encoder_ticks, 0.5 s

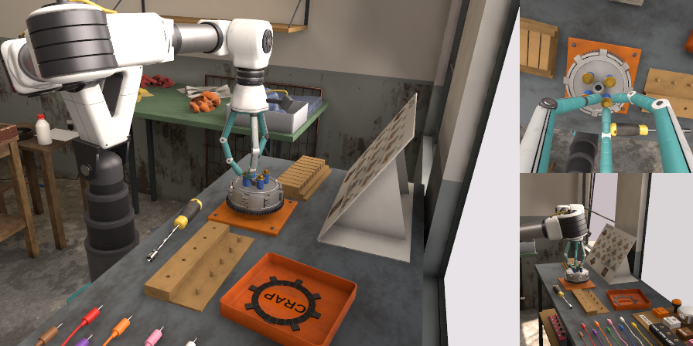R joints 110 32 -93 123 103 -88 -163, 474 -29 112, 0 0 -100, -29 -96 0, 17, tips 0 -15 200, 13 8 200, -13 7 200. Torso joints 298. Base. Camera 848 -803 482, -37 84 -40, 91 42 4
3297,2417,989,3452,3225,1052,197,17,0,-15,200,13,8,200,-13,7,200,298,0,0,2048

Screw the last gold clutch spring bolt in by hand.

3301,2418,986,3454,3226,1055,235,0,0,-4,196,1,1,196,-1,0,196,298,0,0,2048
